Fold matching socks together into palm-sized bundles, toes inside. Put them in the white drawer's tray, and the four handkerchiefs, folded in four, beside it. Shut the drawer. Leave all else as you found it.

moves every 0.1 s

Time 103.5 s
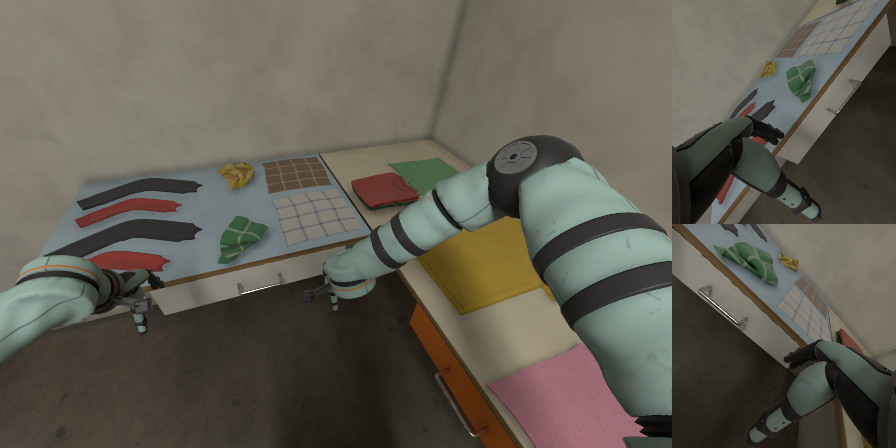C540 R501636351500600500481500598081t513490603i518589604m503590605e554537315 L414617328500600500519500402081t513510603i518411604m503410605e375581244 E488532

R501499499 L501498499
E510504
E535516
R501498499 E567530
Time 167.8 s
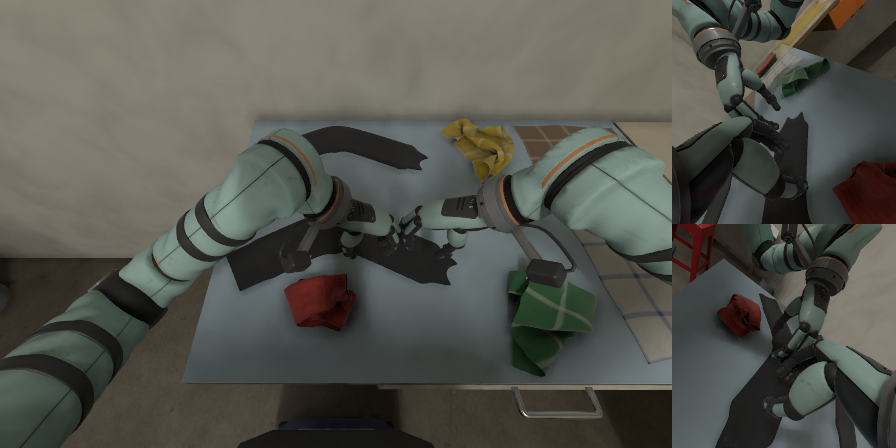C555 R532590302500600500410500544029t512519604i518560606m503560605e615573263 L512594303507600501401507485040t513487604i518434605m504434606e428592282 E500538

hold
hold
Lm500498499
hold
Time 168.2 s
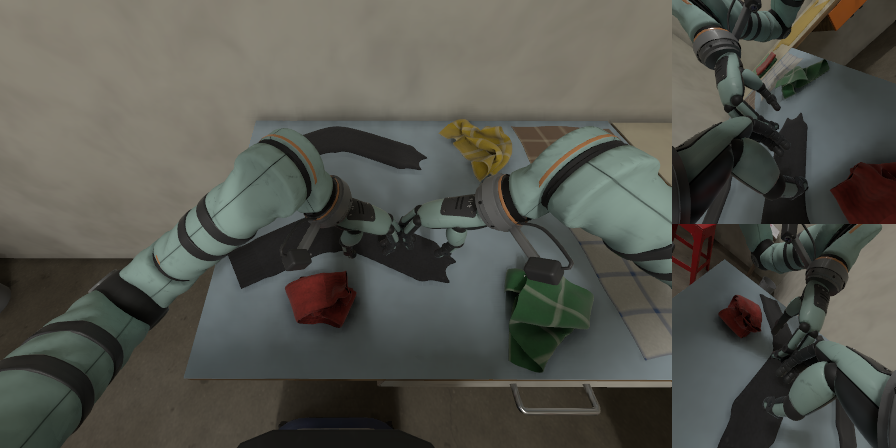C555 R533590303500600500410500544029t512519604i518560606m503560605e614574263 L512594304507600501401507485039t513487604i518434605m504435605e428592283 E500538

hold
Rm501502500
hold
Rt500499500i500501500m501503500 L499499500
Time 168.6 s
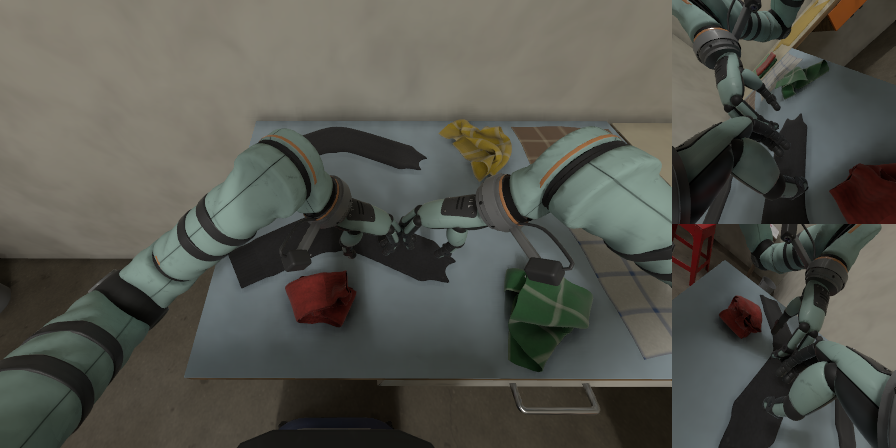C555 R533590303500600500410499544029t512519604i518560606m504560605e615574264 L512594304507600501401507485039t513487604i518434605m504435605e428592283 E500538

R499499501500500499500 L497499502500498500500
R500499504 L493498504500497500500i500501500m500499500
R501499509500501500500 L487497509499496501500
R503499514500502500500m499500500 L481498513499494501500t500499500
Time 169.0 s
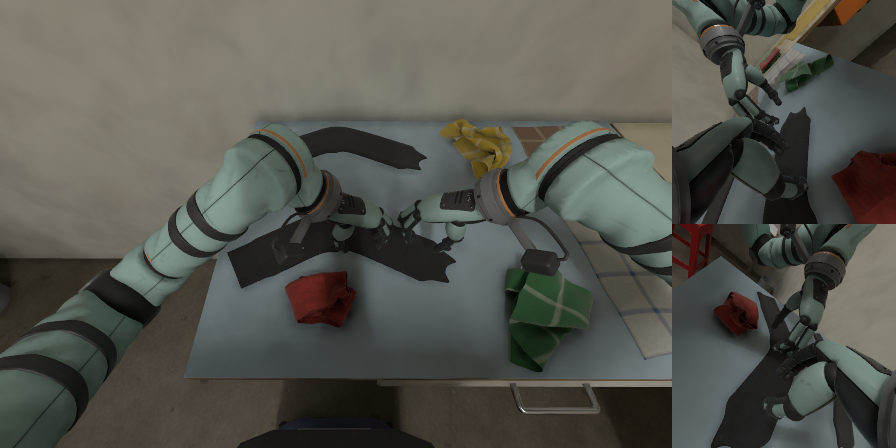C555 R533590306500600500411500546032t512518604i518561606m504563605e614574265 L508594307506600501402506479040t513487604i518435605m504434605e426591283 E500538

R504499519m499499500 L474498518500493501500t500497500i500501500
R505499522501502499500t501499500 L470498522500493501500t500499500e483498497
R506500526 L467498526500493501500t500498500i500501500e483497497
R507500529500502500500i500501500 L464497528500493502500t500494500i500504500m500502500e482495497
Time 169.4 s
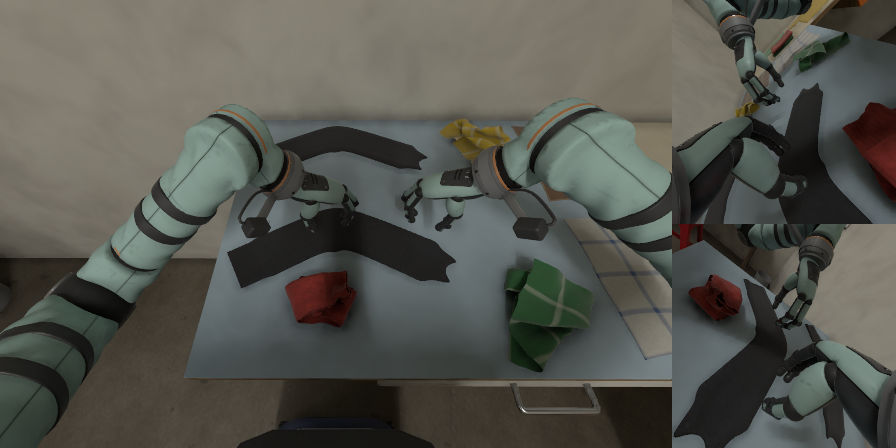C555 R536590317500600500412500548032t513517604i518561606m503562605e612574267 L494593318504600501405505469037t513485604i518436605m504434605e418590282 E500538

R507499530500503500500 L462497530499492502500t499500500i500501500
R507499531 L462497531499492501500t500497500i500502500
R507500532501502499500 L463498531500492501500t500503500i500499500m500502500
R507500533501503499500t500499500e485504513 L465498531500492502500t500502500
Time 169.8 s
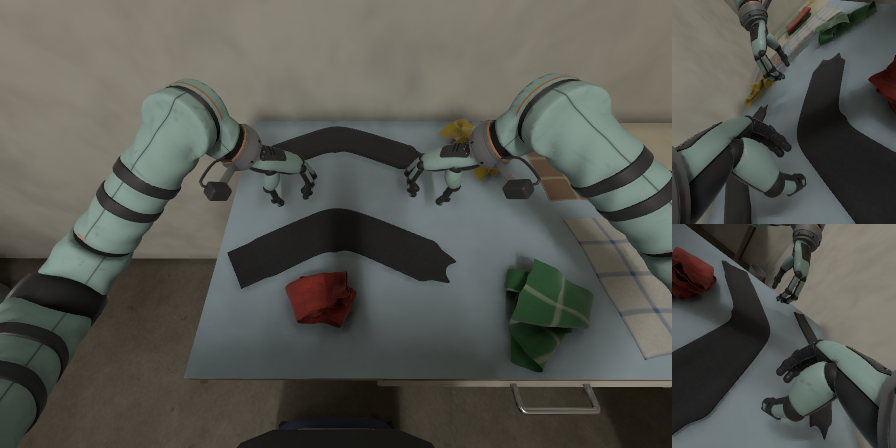C555 R540591331501600499414501551033t513517604i518562606m503562605e608573272 L478593332503600500409502458034t513483604i518438605m504436605e410586281 E500538

R507500532501503500500 L468498530500493502500t500502500
R507500531501502500500m500501500 L471497529501494502500e500494504
R506500528 L477497527501494501500
R505501525501502499500 L482498525500495501500t500499500
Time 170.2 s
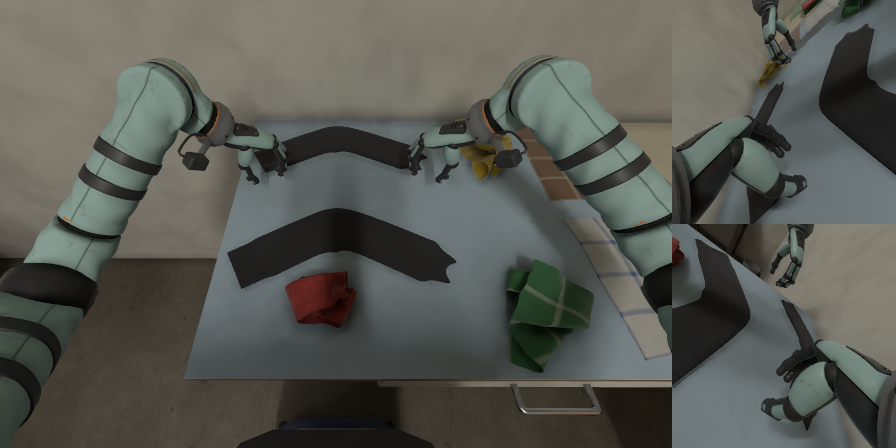C555 R542592345500600499415501553034t513516604i518562606m503563605e602573277 L466592345501600499414501450035t513485604i518437605m504437605e409583282 E500538

R504502524 L487499523500497501500
R502503523 L491501522
R502505523 L494504522
R501506524 L495506523
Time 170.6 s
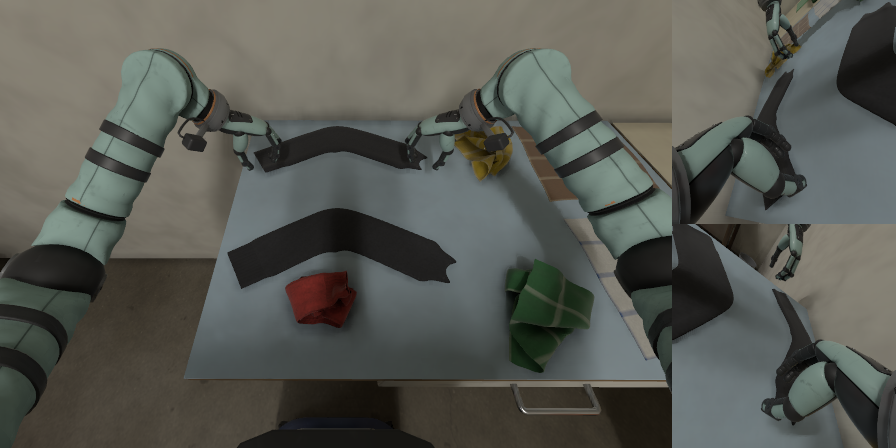C555 R544594356501600499415501553034t513516604i518562606m503563605e595572282 L462594356501600499414500448034t513484604i518437605m504437605e412580285 E500538

R500508524 L496508523
R500510523 L496510523
R499510522 L497511522
R499509520 L497511520
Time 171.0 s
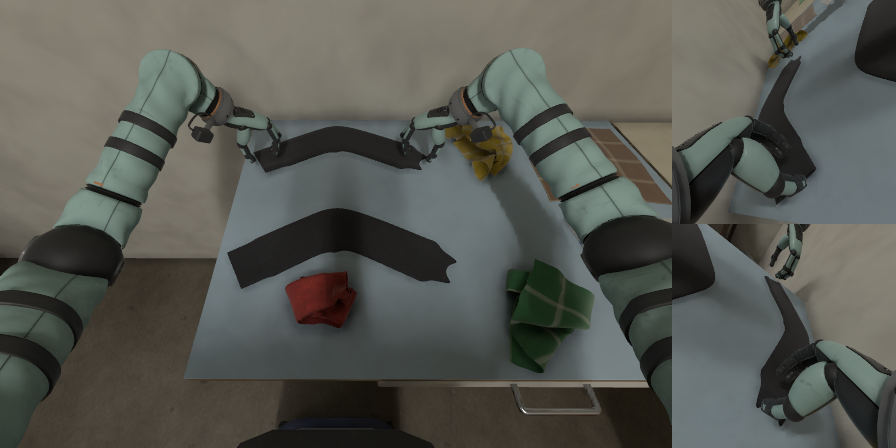C555 R544600366501600499415501553034t513516604i518562606m503563605e587571287 L460600366501600499414500448034t513484604i518437605m504437605e419576289 E500538

R499509517 L498510517
R499508514 L499508514
R499505510 L500505510
R499502506 L500503506
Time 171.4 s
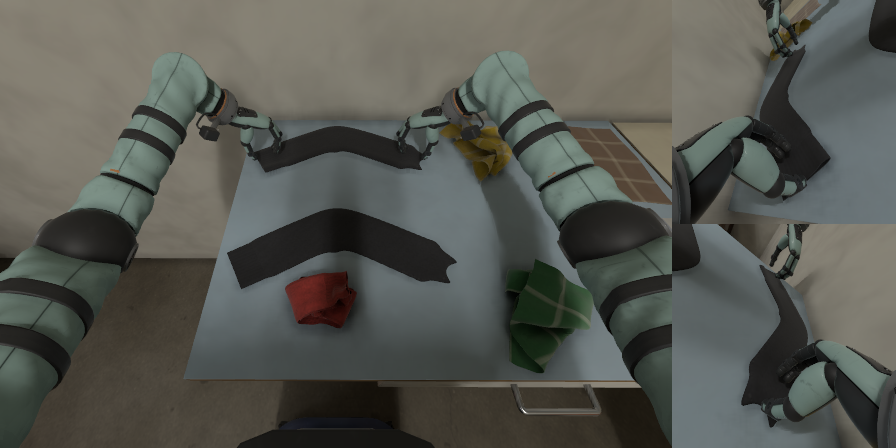C555 R543603372501600499416501553034t513516604i518562606m503563605e579568291 L460603373501600499414500448034t513484604i518437605m504437605e424572292 E500538

R499500502 L500501502
R500499499 L500499499
hold
hold
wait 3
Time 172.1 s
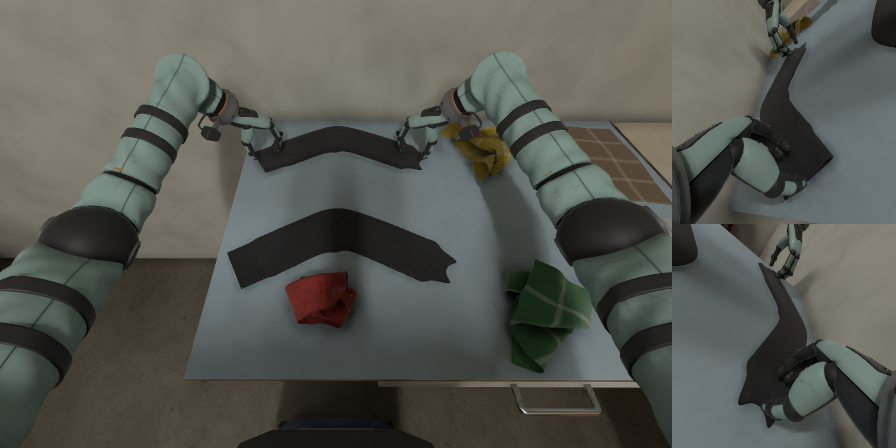C555 R543604373501600500416501554034t513516604i518562606m503563605e578568291 L460604373500600499415500448034t513484604i518437605m504437605e425572293 E500538

R499497497 L501497498
hold
hold
R500499498501500501500 L500499497
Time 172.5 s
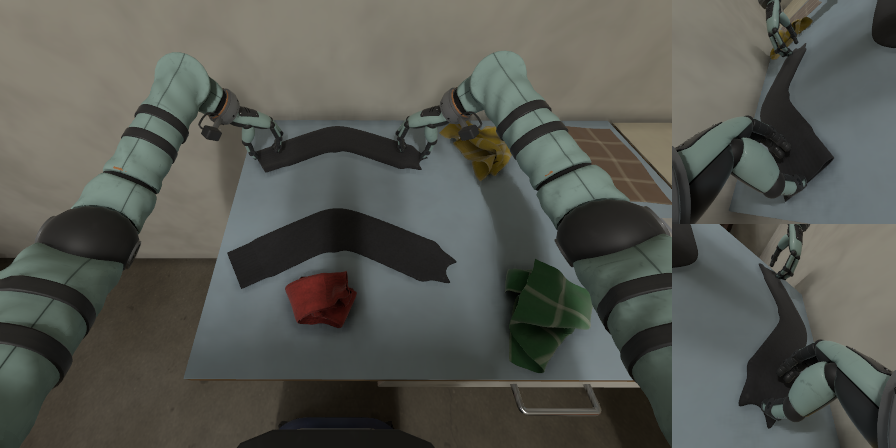C555 R543603373501600500416501554034t513516604i518562606m503563605e578568291 L460604373500600499415500448034t513484604i518437605m504437605e425572293 E500538

R500501498 L500501497501500499500
R500503498 L500503498
R500504498501500501500 L499504498501500499500
R500504498 L499505498
